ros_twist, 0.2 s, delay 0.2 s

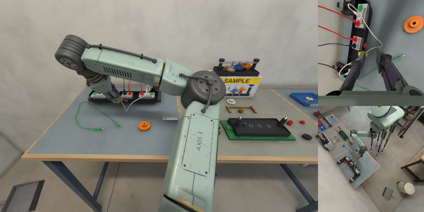R 725 188 126, 48 -17 -86, -87 -22 -44, 30. Base. Head 0 38. Camera 242 0 441, 79 0 -61, 0 -100 0

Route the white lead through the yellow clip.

twist: {linear: {x: 0.001, y: -0.007, z: -0.057}, angular: {x: 0.45, y: 0.02, z: -1.68}}
gripper: {position: 0.030}
cmd_vel: {linear: {x: 0.000, y: 0.000}, angular: {z: 0.00}}
head: {pan: 0.00, tilt: 0.00}
